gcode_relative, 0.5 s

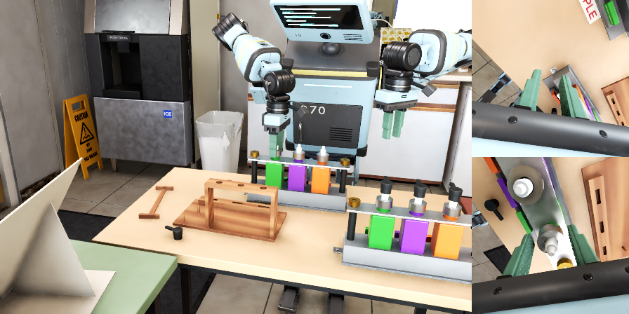R 534 -119 165, 0 0 -100, 99 -15 0, 49. L 558 201 251, 0 0 -100, 68 -73 0, 27. Base. Camera 1718 81 576, -91 -25 -34, -27 96 0

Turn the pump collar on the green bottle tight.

T1 G91 G1 X0.2 Y0.0 Z-0.3 A0.0 B0.0 C56.9 S48.7
